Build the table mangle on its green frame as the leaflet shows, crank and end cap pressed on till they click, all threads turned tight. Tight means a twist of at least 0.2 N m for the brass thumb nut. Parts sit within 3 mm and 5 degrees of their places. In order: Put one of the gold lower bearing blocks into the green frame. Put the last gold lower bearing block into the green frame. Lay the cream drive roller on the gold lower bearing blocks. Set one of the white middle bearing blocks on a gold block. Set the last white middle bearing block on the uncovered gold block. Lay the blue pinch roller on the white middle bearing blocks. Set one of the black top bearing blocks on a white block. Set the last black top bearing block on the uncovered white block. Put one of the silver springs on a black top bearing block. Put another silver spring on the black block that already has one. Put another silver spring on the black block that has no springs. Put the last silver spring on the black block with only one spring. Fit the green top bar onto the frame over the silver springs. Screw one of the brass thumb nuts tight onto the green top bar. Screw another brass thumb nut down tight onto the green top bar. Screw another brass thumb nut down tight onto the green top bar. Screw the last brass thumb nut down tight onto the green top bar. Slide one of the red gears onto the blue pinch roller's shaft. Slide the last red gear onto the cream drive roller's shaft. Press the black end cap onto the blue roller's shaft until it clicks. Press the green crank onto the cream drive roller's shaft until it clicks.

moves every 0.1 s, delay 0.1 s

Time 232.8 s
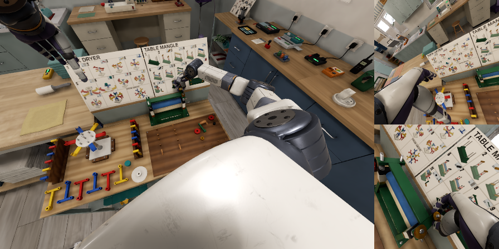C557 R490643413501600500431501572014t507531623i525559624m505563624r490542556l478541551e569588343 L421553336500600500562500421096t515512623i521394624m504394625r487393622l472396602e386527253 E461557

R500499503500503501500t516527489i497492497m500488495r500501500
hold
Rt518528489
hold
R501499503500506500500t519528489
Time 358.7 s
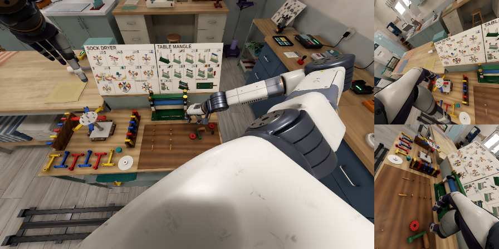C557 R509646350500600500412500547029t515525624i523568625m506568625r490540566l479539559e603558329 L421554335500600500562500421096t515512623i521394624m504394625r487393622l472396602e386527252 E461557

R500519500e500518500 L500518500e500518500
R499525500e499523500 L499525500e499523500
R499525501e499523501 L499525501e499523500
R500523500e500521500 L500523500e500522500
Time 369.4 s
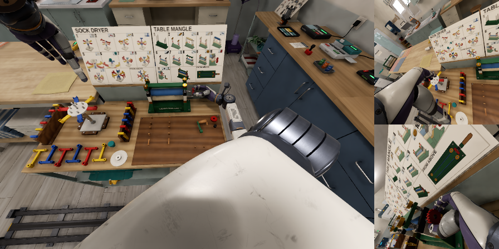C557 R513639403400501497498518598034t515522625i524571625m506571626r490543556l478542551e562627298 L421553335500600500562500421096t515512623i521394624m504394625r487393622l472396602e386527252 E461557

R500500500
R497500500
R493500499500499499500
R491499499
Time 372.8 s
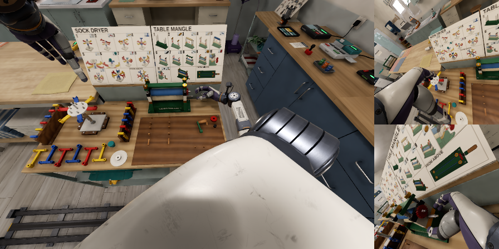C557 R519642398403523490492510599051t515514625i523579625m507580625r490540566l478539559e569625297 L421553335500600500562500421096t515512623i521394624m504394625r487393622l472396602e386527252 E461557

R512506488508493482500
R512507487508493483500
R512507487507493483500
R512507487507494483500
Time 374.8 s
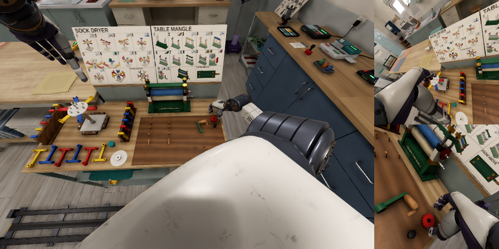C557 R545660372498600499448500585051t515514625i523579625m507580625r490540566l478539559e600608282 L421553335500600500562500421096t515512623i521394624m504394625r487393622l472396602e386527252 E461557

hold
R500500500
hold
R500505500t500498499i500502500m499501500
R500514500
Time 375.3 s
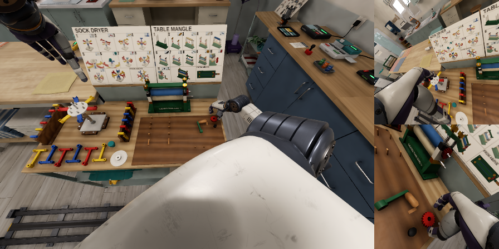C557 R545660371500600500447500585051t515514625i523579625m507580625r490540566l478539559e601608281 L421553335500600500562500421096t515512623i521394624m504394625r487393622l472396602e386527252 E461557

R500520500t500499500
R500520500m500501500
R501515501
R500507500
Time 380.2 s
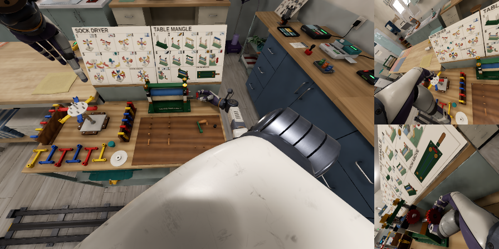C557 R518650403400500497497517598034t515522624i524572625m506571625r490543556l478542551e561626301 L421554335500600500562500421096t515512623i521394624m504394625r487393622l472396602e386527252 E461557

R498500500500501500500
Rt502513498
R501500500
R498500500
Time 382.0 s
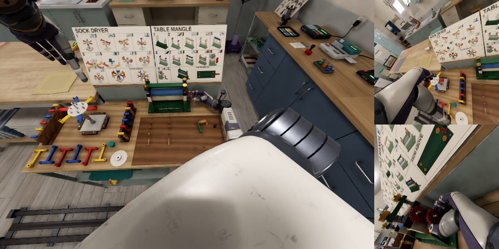C557 R508650403400499497497518598034t516522625i524572625m506571625r490543556l478542551e556628301 L421554335500600500562500421096t515512623i521394624m504394625r487393622l472396602e386527252 E461557

R487499500
R492500500
hold
hold
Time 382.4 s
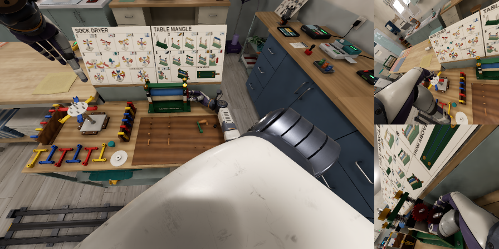C557 R504650403400499497497518598034t516522625i524572625m506571625r490543556l478542551e554628300 L421554335500600500562500421096t515512623i521394624m504394625r487393622l472396602e386527252 E461557

hold
Rt500506499i499496499m500497499
Rt500499500i500499500m500499500
Rt500498500i500502500m500502500
Rt500496500i500505500m500505500
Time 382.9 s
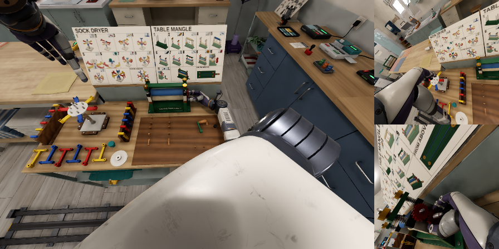C557 R504650403400499497497518598036t516520625i524572625m506571625r490543556l478542551e554628300 L421554335500600500562500421096t515512623i521394624m504394625r487393622l472396602e386527252 E461557

Rt500493500i500509500m500509500r500499502l500499501
Ri500506500m500507500r500496504l501497503
Rt500496500m500504500r500499505l501498505
Rr500499503
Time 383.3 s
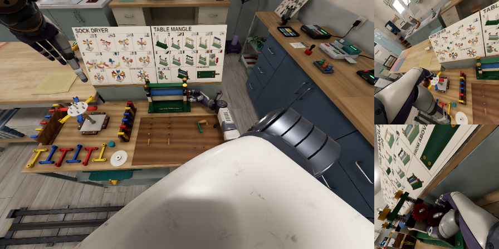C557 R504650403400499497497518598051t515513625i524580625m506580625r490540559l479539554e554628301 L421554335500600500562500421096t515512623i521394624m504394625r487393622l472396602e386527252 E461557

R507500500t500501500r500500506l500500502
R519500500l500500502
R529501498501499496500r500499505
R532502495504497491500r500500502
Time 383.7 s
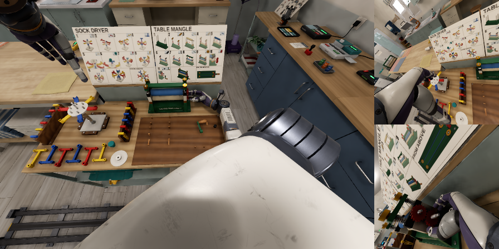C557 R509650402400499497497518598050t516514625i524580625m506580625r490540564l478539556e556628300 L421554335500600500562500421096t515512623i521394624m504394625r487393622l472396602e386527252 E461557

R530502491506495487500l500500502
R523502489506494485500
R518502488506494484500
R516503488507494483500l501500501
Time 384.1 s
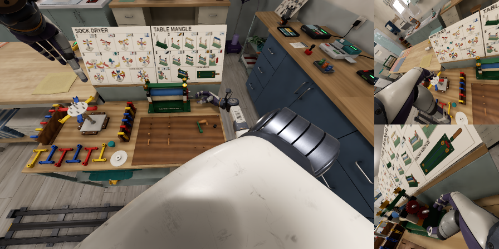C557 R521652397403522490492510599050t516514625i524580625m506580625r490540566l478539559e568626298 L421554335500600500562500421096t515512623i521394624m504394625r487393622l472396602e386527252 E461557

R516503488507493483500
R516503487507493484500
R515502486507494484500e525491491
R514502485507494484500
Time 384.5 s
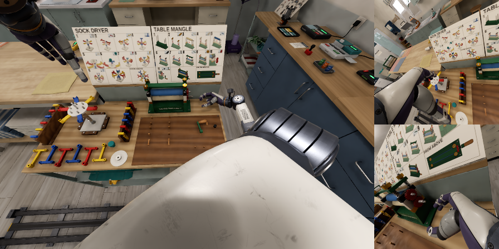C557 R527654392411543485485504599050t516514625i524580625m506580625r490540566l479539559e575623296 L421554335500600500562500421096t515512623i521394624m504394625r487393622l472396602e386527252 E461557

R512501484507494484500
R511501483507494484500
R509501482506494484500
R509501481506494484500
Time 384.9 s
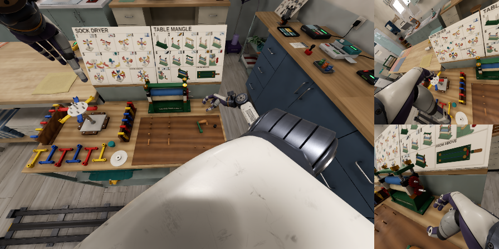C557 R533655385426565483477499597050t516514625i524580625m506580625r490540566l479539559e585620290 L421554335500600500562500421096t515512623i521394624m504394625r487393622l472396602e386527252 E461557

R508501480507494484500
R508501479507494483500
R507501479507494484500
R507501480507494484500
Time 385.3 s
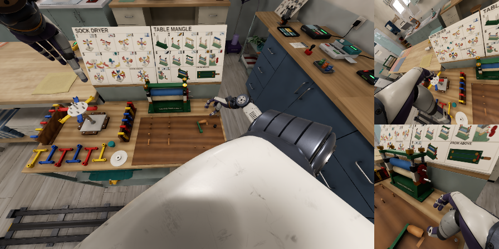C557 R537656377445582485468496595050t516514625i524580625m506580625r490540566l479539559e593615284 L421554335500600500562500421096t515512623i521394624m504394625r487393622l472396602e386527252 E461557

R507501480506494484500
R507502479506494483500
R506502479506494484500
R506502479506494484500
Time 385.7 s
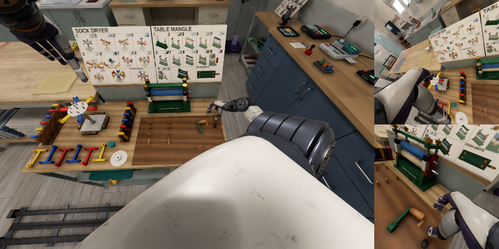C557 R540657368468594489459497591050t516514625i524580625m506580625r490540566l479539559e599611278 L421554335500600500562500421096t515512623i521394624m504394625r487393622l472396602e386527252 E461557

R506502479506494484500
R507503478507494484500
R506502481506494486500
R504501486504496489500
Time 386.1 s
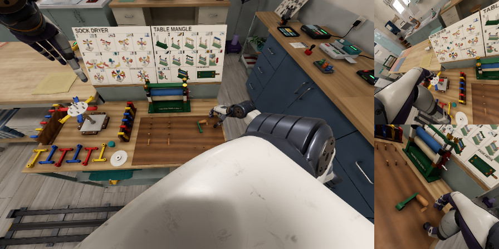C557 R544658359494600497450499587050t516514625i524580625m506580625r490540566l479539559e602607269 L421554335500600500562500421096t515512623i521394624m504394625r487393622l472396602e386527252 E461557

R502501492503498493500
R501501496501499497500
hold
hold
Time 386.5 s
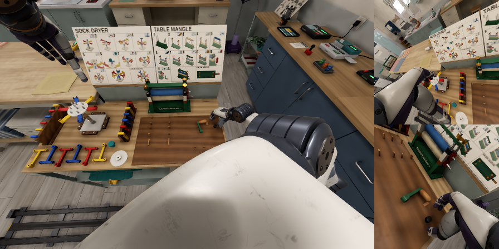C557 R545659357500600500448500586050t516514625i524580625m506580625r490540566l479539559e602607267 L421554335500600500562500421096t515512623i521394624m504394625r487393622l472396602e386527252 E461557

hold
R501511501500499500500t499505500i500495500m500490500
R501521501
R501524501i500495500m500495500
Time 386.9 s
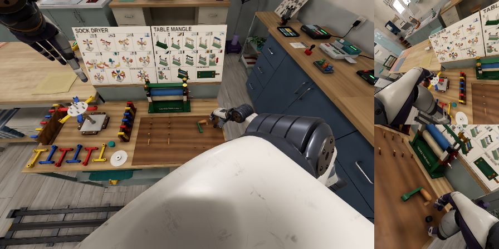C557 R545663357500600500448500585042t515517625i524576625m506573625r490540566l479539559e602608268 L421554335500600500562500421096t515512623i521394624m504394625r487393622l472396602e386527252 E461557

R501521501t500505500i500495500m500497500
R500512500501500500500t500505500i500495500
Rt500503499i500498500
R500500499t501509498i499495499m500495499r500500498l500500499
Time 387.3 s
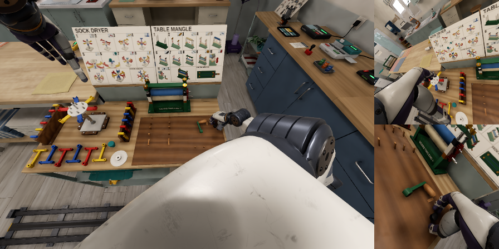C557 R545668357500600500448500585033t515523625i524571625m506570625r490540566l479539559e600609267 L421554335500600500562500421096t515512623i521394624m504394625r487393622l472396602e386527252 E461557

Rt500501500i500499500m501500500r500500501l500500501
Rm500501500r500500501
Rr500500501l500500501
Rt500504500i500495500m500496500
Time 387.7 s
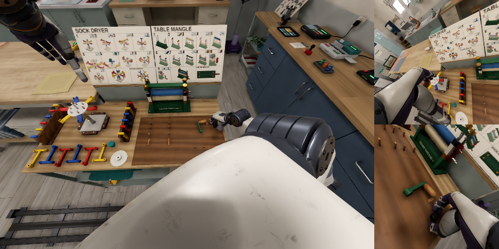C557 R546669357500600500448500585031t515524625i524570625m506570625r490540567l479539560e600609267 L421554335500600500562500421096t515512623i521394624m504394625r487393622l472396602e386527252 E461557

Rt500506500
Rt500506500i500495500
Rt500505500i500495500m500495500
Rt500504500i500495500m500495500
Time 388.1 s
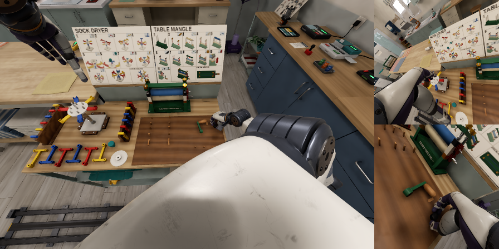C557 R546668357500600500448500585019t515530625i524564625m507565625r490540566l479539560e600609267 L421554335500600500562500421096t515512623i521394624m504394625r487393622l472396602e386527252 E461557

Rt500505500i500495500
Rt500505500i500495500m500495500
Rt500501500i500499500m500499500
Rt501508497i499496498m499497498r500500499l500500499
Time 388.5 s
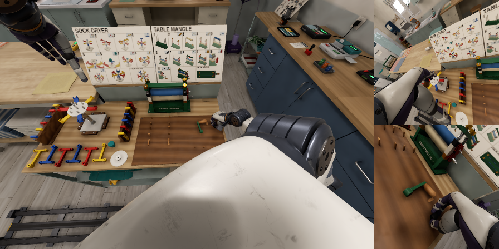C557 R546668357500600500448500585013t515532625i524560626m507561626r490540566l479539560e600609267 L421554335500600500562500421096t515512623i521394624m504394625r487393622l472396602e386527252 E461557

Rt502516494i498493497m499494497r500500497l501500497
Rt502521492i498490496m499491496
Rr500500497
R500493501r500500497l501500497
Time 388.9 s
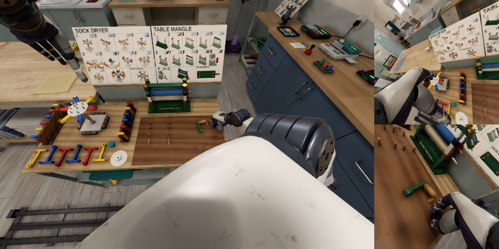C557 R546668357500600500448500585010t515535624i524560625m506560625r490540564l479539557e600609267 L421554335500600500562500421096t515512623i521394624m504394625r487393622l472396602e386527252 E461557

R499480501r500500497
R498473505498502504500r500500497
R496474511495504509500r500500497l500500498
R493480516493506513500
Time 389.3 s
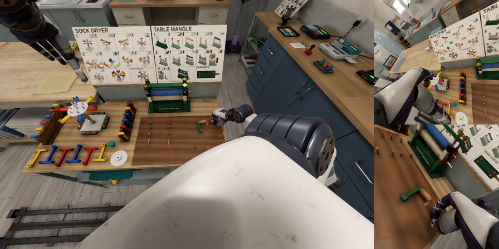C557 R545660358496600499449499586010t515535624i524560625m506560625r490540560l480539555e602607268 L421554336500600500562500421096t515512623i521394624m504394625r487393622l472396602e386527253 E461557

R492487518491507515500i498489496m500491496r500501497l500501498
R492491520491508516500
R492492519491508517500
R492493518492508516500r499501499l500501499
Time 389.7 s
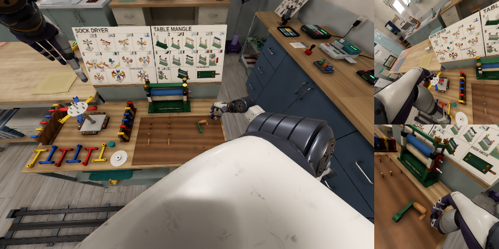C557 R540654367470594487460500592010t515535624i524560625m506560625r491541557l479540552e601609277 L421554335500600500562500421096t515512623i521394624m504394625r487393622l472396602e386527252 E461557

R492493518492508516500
R491493519492508516500
R491494519492508516500r500501499l500501499
R492494518492508516500
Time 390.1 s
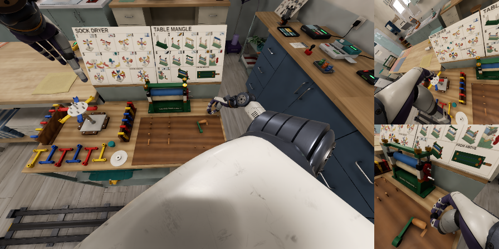C557 R536651373450585482469502595010t515535624i524560625m506560625r490541557l479541552e598611282 L421554335500600500562500421096t515512623i521394624m504394625r487393622l472396602e386527252 E461557

R492494517492507516500
R491494518492507516500
R491495518492508516500t501518493r500501499
R491495517492508516500
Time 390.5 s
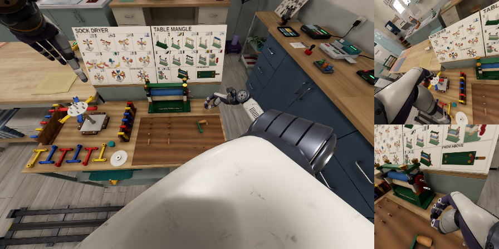C557 R531648382427565480480508598010t515535624i524560625m506560625r490542556l478542551e590616288 L421554335500600500562500421096t515512623i521394624m504394625r487393622l472396602e386527252 E461557

R491494517492508516500
R491494517492508516500
R491494517492508516500
R490495517491508516500
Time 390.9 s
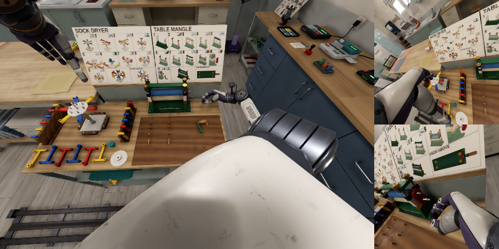C557 R527644389412544483488516598010t515535624i524560625m506560625r490543556l478542551e583620292 L421554335500600500562500421096t515512623i521394624m504394625r487393622l472396602e386527252 E461557

R490495517491508516500
R490495517492508516500
R490495517492508516500
R489494517492507515500
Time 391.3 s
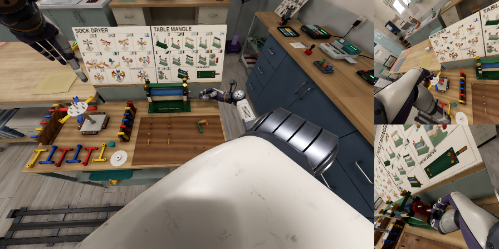C557 R523642396403522488494524597010t515535624i524560625m506560625r490543556l478542551e577622295 L421554335500600500562500421096t515512623i521394624m504394625r487393622l472396602e386527252 E461557

R487495516492507515500
R483496513493507513500
R477498507496504508500
R480498502
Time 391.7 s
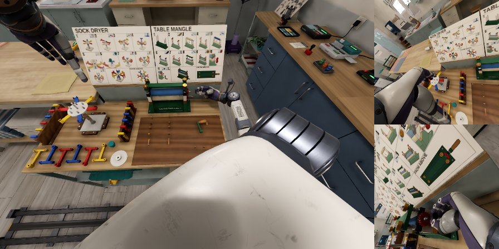C557 R515639403400501496497534594010t515535624i524560625m506560625r490543555l478542551e567625299 L421554335500600500562500421096t515512623i521394624m504394625r487393622l472396602e386527252 E461557

R489499500500501501500t501517494
hold
hold
hold
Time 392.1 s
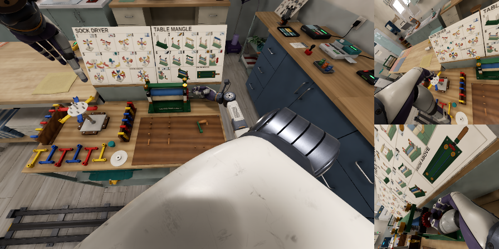C557 R513639403400500497497534594010t515535624i524560625m506560625r490543556l478542551e566626299 L421554335500600500562500421096t515512623i521394624m504394625r487393622l472396602e386527252 E461557

hold
R497500499499500501500
R494501498499499502500
R492501498
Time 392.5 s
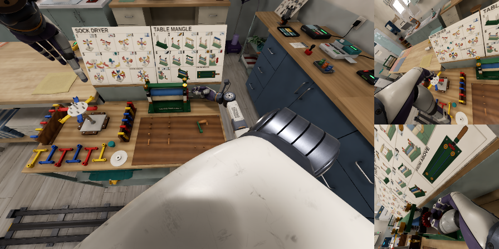C557 R511639402400498497497534594010t515535624i524560625m506560625r490543556l478542551e565626298 L421554335500600500562500421096t515512623i521394624m504394625r487393622l472396602e386527252 E461557

R492500499
R494500500
hold
hold
